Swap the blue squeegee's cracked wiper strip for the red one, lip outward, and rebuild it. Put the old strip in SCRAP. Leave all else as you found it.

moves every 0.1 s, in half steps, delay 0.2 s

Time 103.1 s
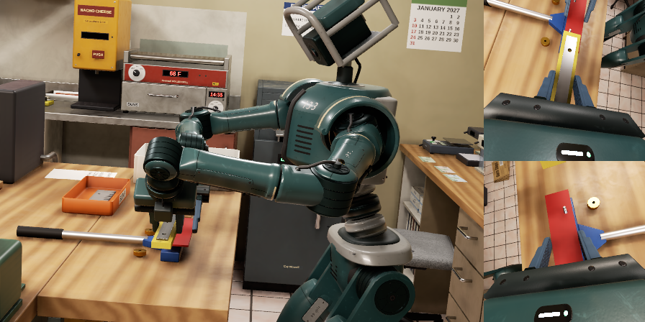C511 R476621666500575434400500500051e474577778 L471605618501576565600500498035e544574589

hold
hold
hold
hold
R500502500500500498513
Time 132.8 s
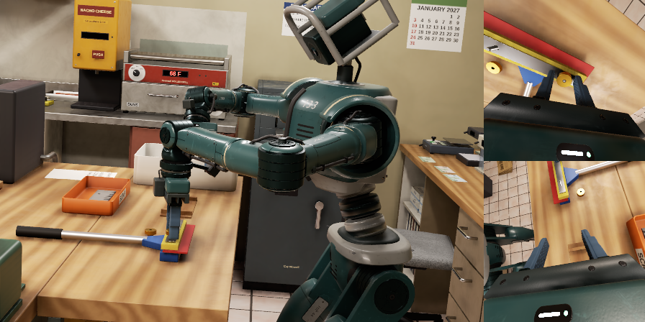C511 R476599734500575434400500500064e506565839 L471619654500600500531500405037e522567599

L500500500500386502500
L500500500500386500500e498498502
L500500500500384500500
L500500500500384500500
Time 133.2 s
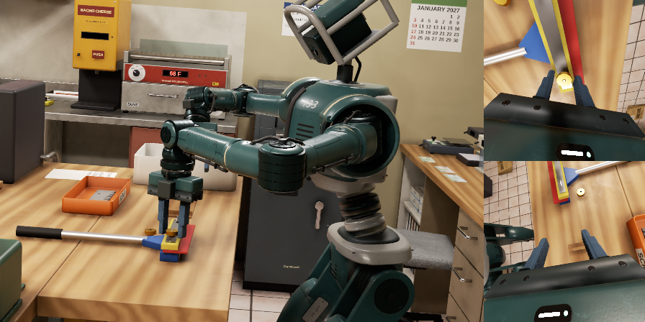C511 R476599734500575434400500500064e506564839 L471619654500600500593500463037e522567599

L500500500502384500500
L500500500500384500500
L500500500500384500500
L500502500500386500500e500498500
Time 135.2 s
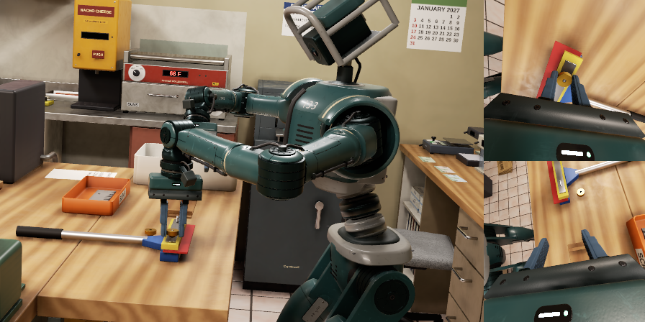C511 R476599734500575434400500500064e506565839 L471619654500600500401500485027e522570600

L500500500500612500500
L500500500500614500500e500488498
L500500500500616500500
L500500500500616500500
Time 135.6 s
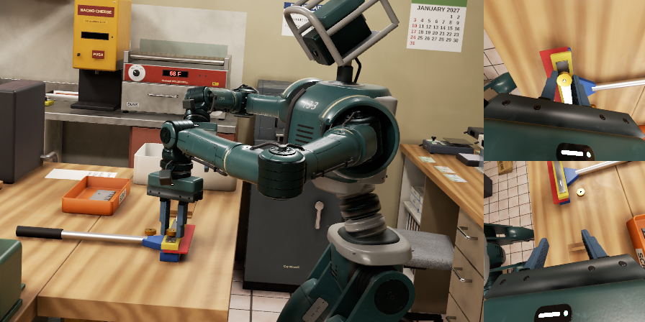C511 R476599734500575434400500500064e506565839 L471619654500600500413500550027e522570599

L500500500500614500500
L500500500500616500500
L500500500500616500500
L500500500500614500500
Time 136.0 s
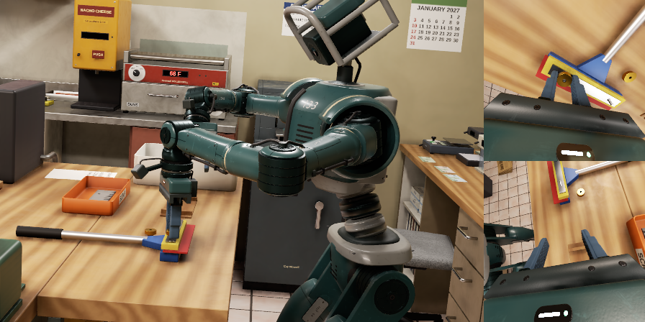C511 R476599734500575434400500500064e506565839 L471619654500600500483500599027e522569599

L500500500500614500500
L500500500498616500500e500492498
L500500500500616500500
L500500500500616500500
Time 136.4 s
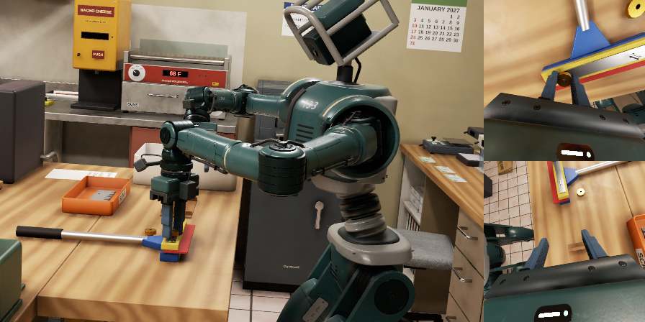C511 R476599734500575434400500500064e506565839 L471619654500600500564500577027e522568599

L500500500500614500500
L500500500500616500500
L500500500500616500500
L500500500500614500500e498492502
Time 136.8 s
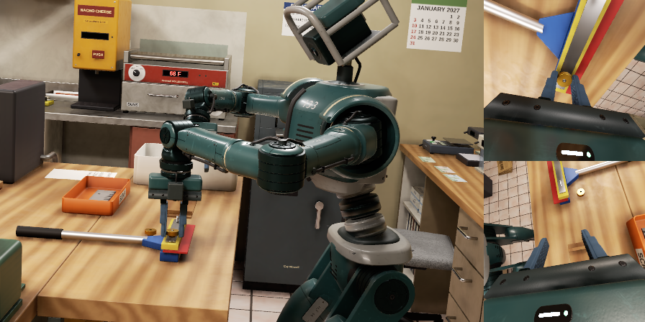C511 R476599734500575434400500500064e506565839 L471619654500600500600500499027e522567599

L500500500500614500500
L500500500500616500500
L500500500500614500500
L500500500500614500500
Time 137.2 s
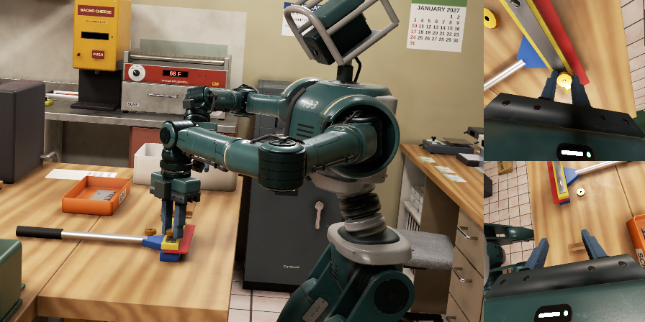C511 R476599734500575434400500500064e506565839 L471619654500600500564500423027e522566599

L500500500500616500500
L500500500500608500500
L500500500500566500500
L500500500500524500500
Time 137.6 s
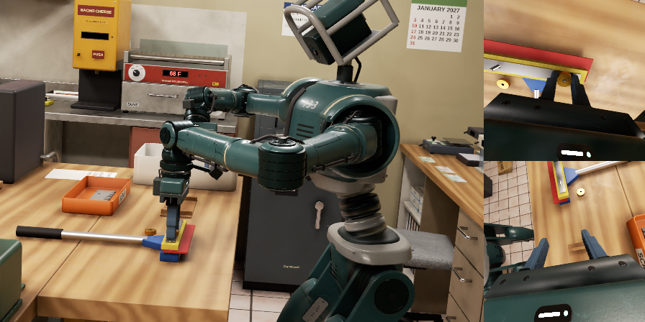C511 R476599734500575434400500500064e506565839 L471619654500600500483500401027e522566599

hold
hold
L500500500500498500511
hold
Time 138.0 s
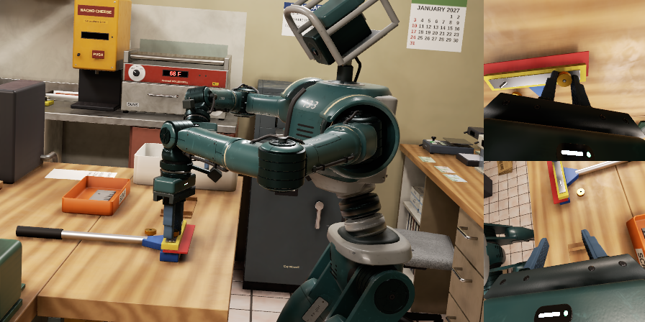C511 R476599734500575434400500500064e506565839 L471619654500600500464500407027e522566599

L500500500500500500500
hold
L500500500500492500500
L500500500500452500500e498494502
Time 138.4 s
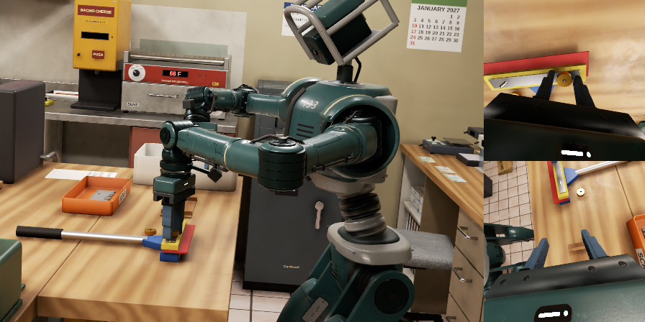C511 R476599734500575434400500500064e506565839 L471619654500600500464500407038e522566599

L500500500500410500500
L500500500500390500500
L500500500500388500500
L500500500500388500500
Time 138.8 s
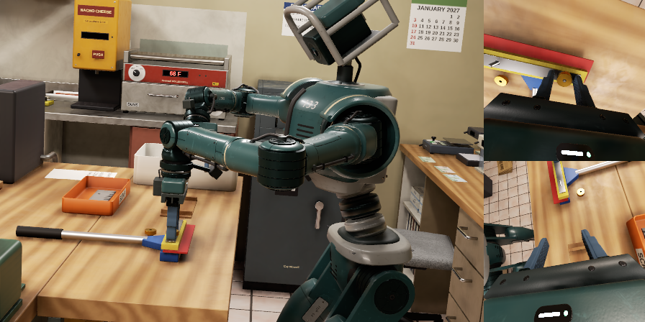C511 R476599734500575434400500500064e506565839 L471619654500600500510500400038e522566599

L500500500500386500500
L500500500500386500500e500500500
L500500500500386500500
L500500500500386502500
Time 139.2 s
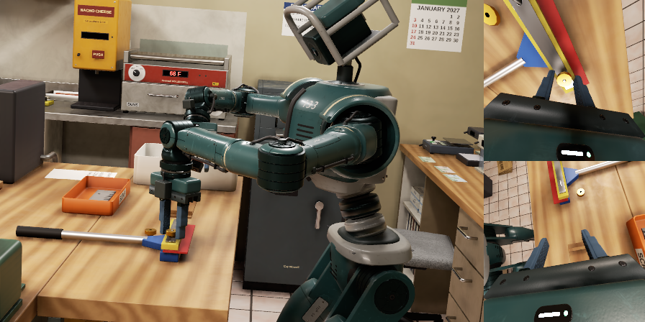C511 R476599734500575434400500500064e506565839 L471619654500600500581500442038e522567599

L500500500500386502500
L500500500500386500500e498498502
L500500500500388500500
L500498500500388500500
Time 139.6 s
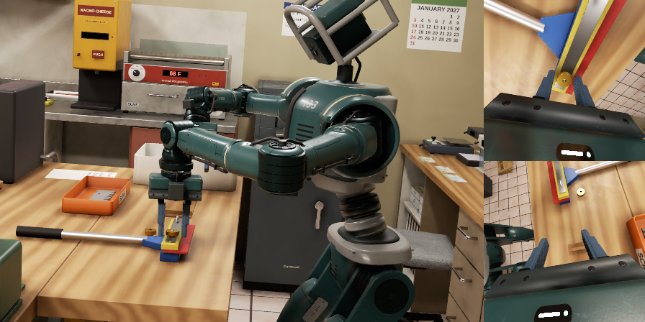C511 R476599734500575434400500500064e506565839 L471619654500600500597501524038e522568599

L500498500502388500500
L500500500500386500500
L500500500500386500500
L500500500500386500500e500498500
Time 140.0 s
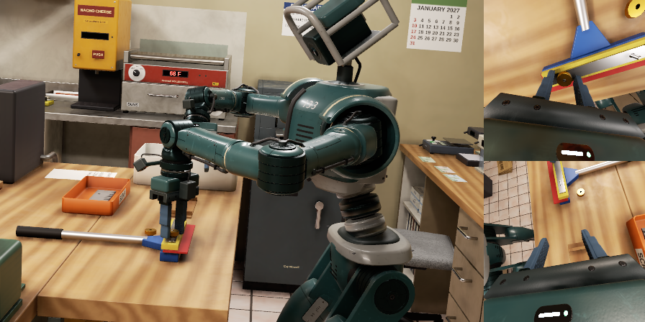C511 R476599734500575434400500500064e506565839 L471619654500600500546500589038e522568599

L500500500500388500500
L500500500500386500500
L500500500500388500500
L500500500500388500500
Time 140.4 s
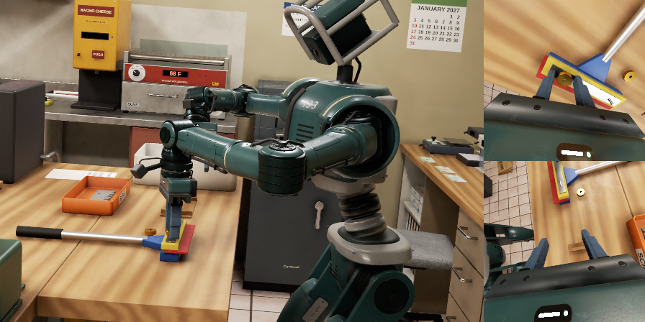C511 R476599734500575434400500500064e506565839 L471619654500600500463500593038e522568599

L500500500500394500482
L500500500500434500500
hold
L500500500500496500500
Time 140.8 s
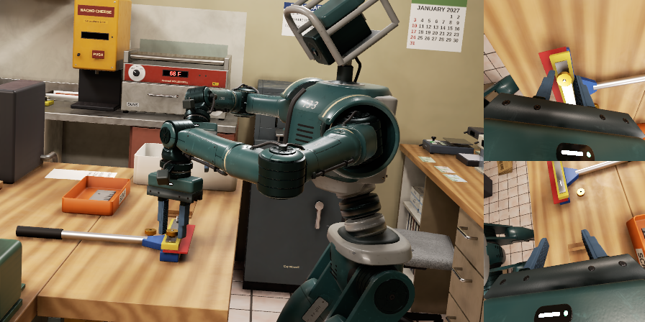C511 R476599734500575434400500500064e506565839 L471619654500600500408500539032e523570599

L500500500500508500500
L500500500500548500500
L500500500500592500490e500490498
L500500500500612500500
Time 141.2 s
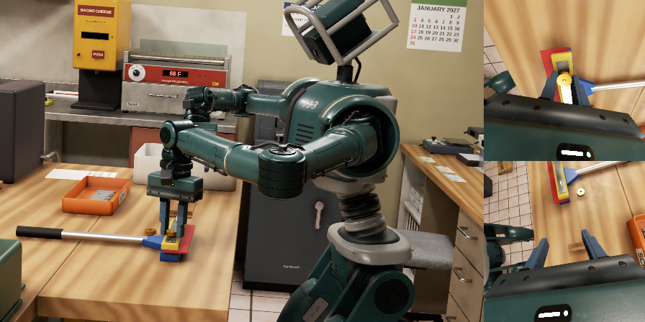C511 R476599734500575434400500500064e506565839 L471619654500600500409500542027e523570599

L500500500500612500500
L500500500500614500500
L500500500500616500500
L500500500500616500500
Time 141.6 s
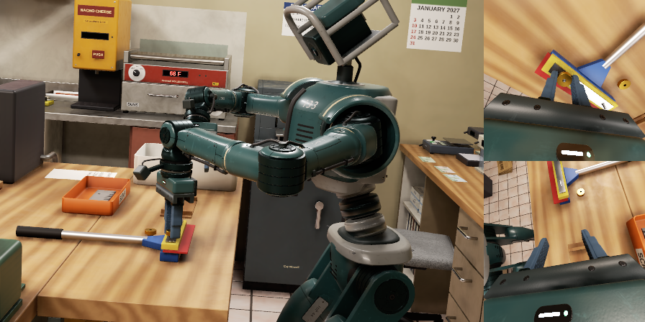C511 R476599734500575434400500500064e506565839 L471619654500600500469500595027e522569599

L500500500500616500500
L500500500500614500500e500490498
L500500500500616500500
L500500500500614500500
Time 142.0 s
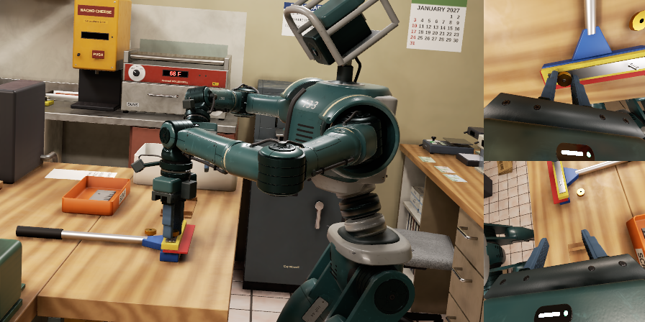C511 R476599734500575434400500500064e506565839 L471619654500600500553500585027e522568599

L500500500500614500500
L500500500500616500500
L500500500500616500500
L500500500500614500500
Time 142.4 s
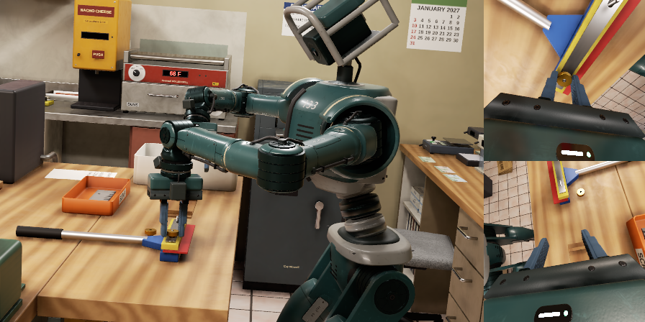C511 R476599734500575434400500500064e506565839 L471619654500600500599500515027e522567599

L500500500500614500500
L500500500500614500500e503492496
L500500500500614500500
L498500500500614500500
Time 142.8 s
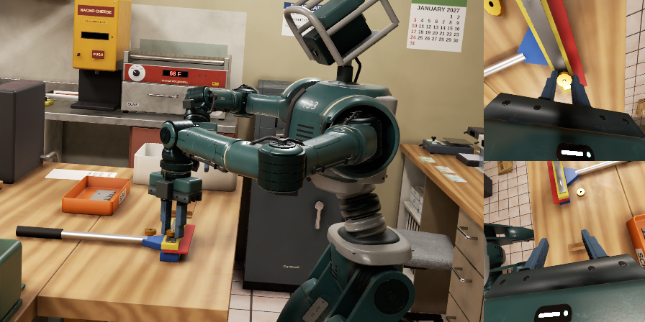C511 R476599734500575434400500500064e506565839 L471619654500600500575500434027e522567599

L498500500500610500500
L500500500500586500500
L502500500500558500500
L502500500500538500500
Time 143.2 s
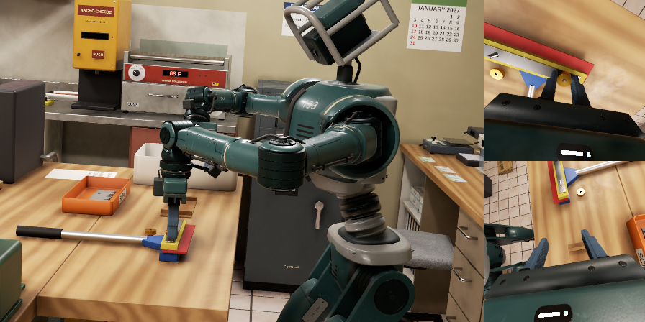C511 R476599734500575434400500500064e506565839 L471619654500600500503500400027e522566599

L500500500500526500500
L500500500500516500500
hold
hold
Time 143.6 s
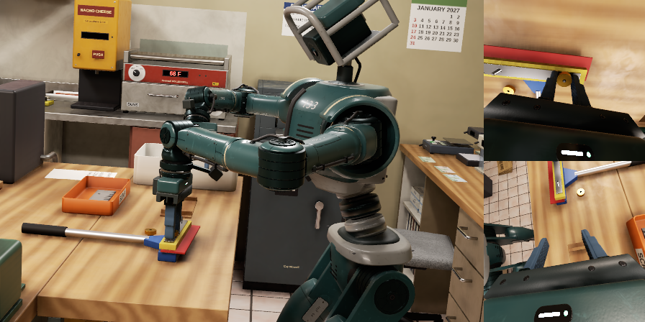C511 R476599734500575434400500500064e506565839 L471619654500600500478500403027e522566599

hold
hold
L500500500500500500517
hold
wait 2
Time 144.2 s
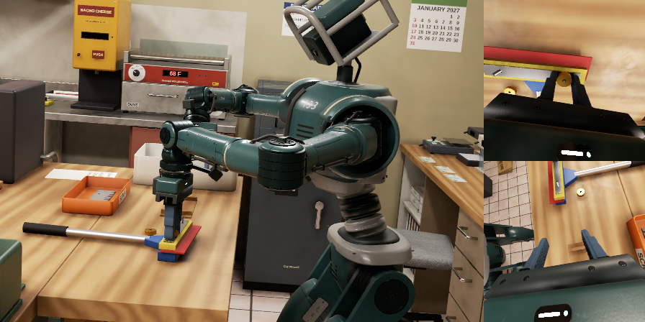C511 R476599734500575434400500500064e506565839 L471619654500600500476500403033e522566599

hold
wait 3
L500490500500488500500
L500480502500474500500
L496472509500452500500
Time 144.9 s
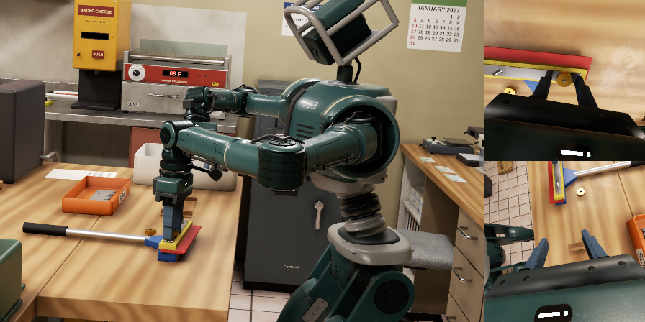C511 R476599734500575434400500500064e506565839 L471619654500600500477500403044e522566599

L492470519500430500500e483484511
L485478534500412500500e471482521
L480488545500402500500e463492529
L479494553500398500500
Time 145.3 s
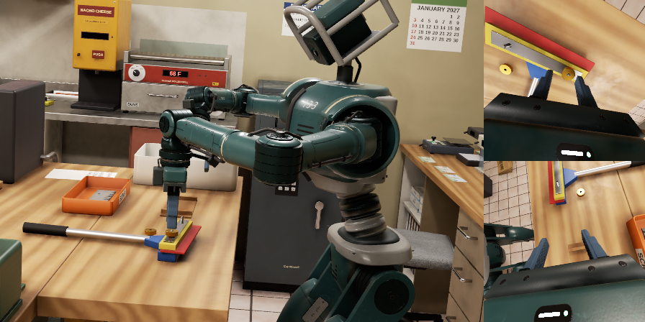C511 R476599734500575434400500500064e506565839 L470613656500600500520500402044e520564600

L478498555500398500500
L476500554500398500500
L477498552500398502500
L477498552500398502500
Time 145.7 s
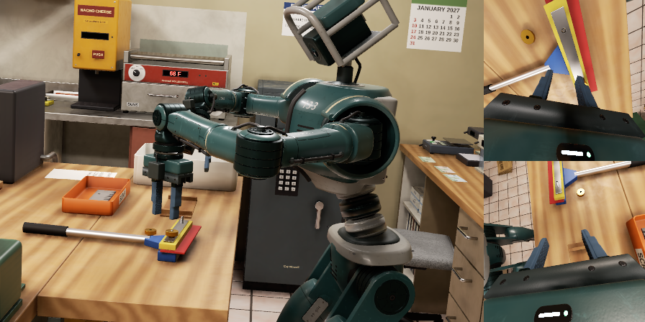C511 R476599734500575434400500500064e506565839 L465612668500600500582500443044e512563608

L477498552502398500500
L479500551502398500500
L480502547500398502500
L484508539500398502500
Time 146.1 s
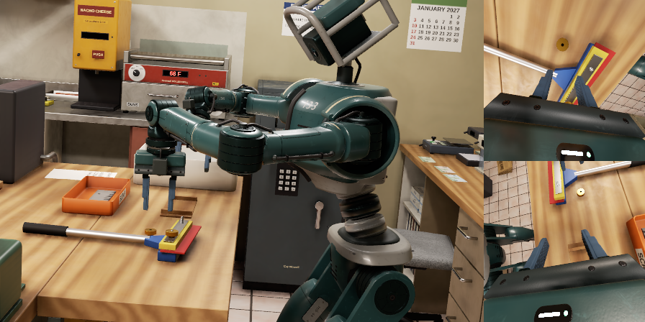C511 R476599734500575434400500500064e506565839 L460612680500600500599500517044e504564618

L487516532500398500500
L491524523500400500500
L492528517500398502500
L494530509500406502500
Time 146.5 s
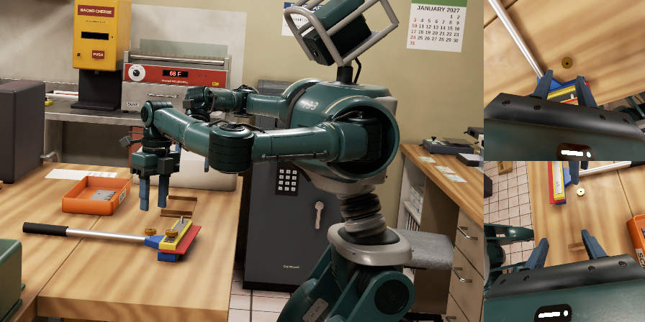C511 R476599734500575434400500500064e506565839 L456614688500600500559500581044e499565626

L499530504502420500500
L500522502502442500500
L500512500500464500500
L500506500500484500500
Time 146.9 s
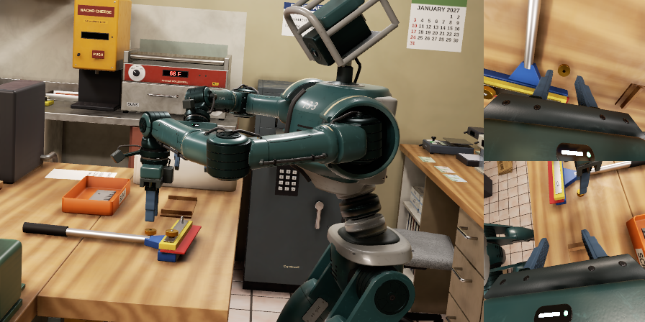C511 R476599734500575434400500500064e506565839 L456620689500600500498500600044e498569628

L500502500500496500500
hold
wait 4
L500508500500502500493
L500518498
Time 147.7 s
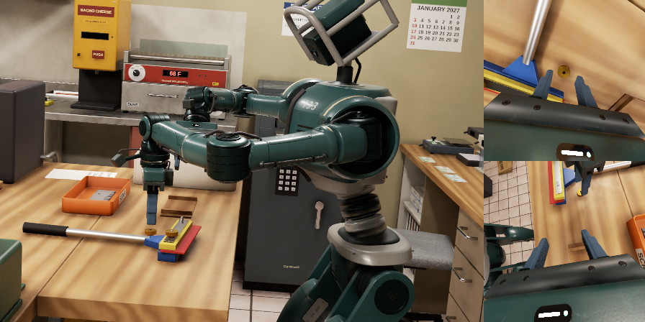C511 R476599734500575434400500500064e506565839 L455622689500600500486500599044e498570628

L500528498500502500500
L500532498500504500500
L500528498
L500520500
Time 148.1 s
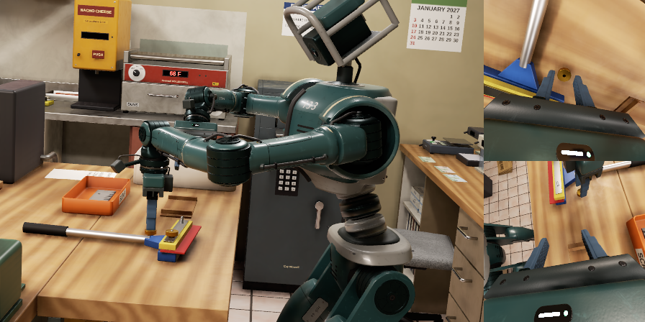C511 R476599734500575434400500500064e506565839 L456626689500600500488500599037e498572628

hold
hold
L500500500500500500482
hold
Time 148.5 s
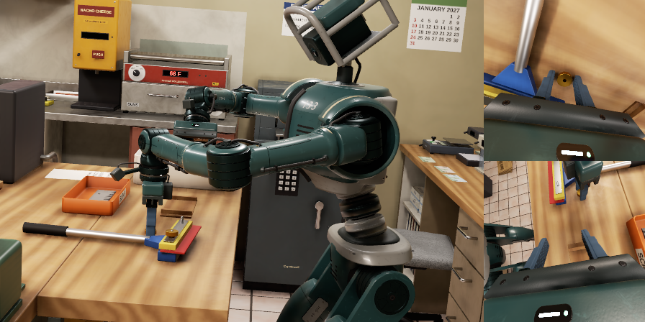C511 R476599734500575434400500500064e506565839 L456630689500600500489500599037e499574628

hold
hold
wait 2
L500492500500494500490
L500478500500486500500
